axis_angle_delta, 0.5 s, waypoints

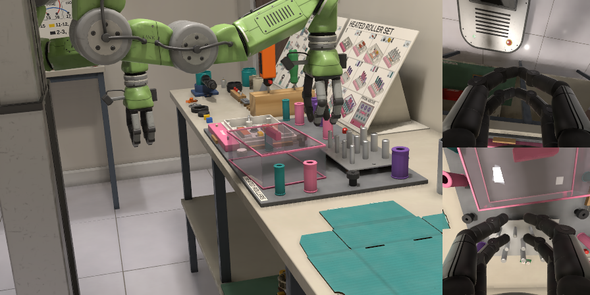R 518 -123 908, -2 0 -100, 0 100 0, 21, tips 18 -19 147, 18 19 147, -18 19 147, -18 -19 147. L 141 183 812, 0 0 -100, -14 99 0, 0, tips 18 7 143, 18 -3 143, -18 -6 143, -18 4 143. Base. Camera 51 -1343 1245, 18 94 -29, 98 -21 -6

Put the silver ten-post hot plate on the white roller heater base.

right position: 10.7 1.7 -1.8; rotation: 0.04 -1.00 0.02 1.3; gripper: 2.1; thumb: 0.0 0.0 0.0; index: 0.0 0.0 0.0; middle: 0.0 0.0 0.0; ring: 0.0 0.0 0.0
left position: 0.0 0.0 -0.1; rotation: -0.43 0.90 0.12 0.1; thumb: 0.0 0.5 0.2; index: 0.0 -0.4 0.3; middle: 0.0 -0.4 0.2; ring: 0.0 0.5 0.2
base: 0.0 0.0 0.0
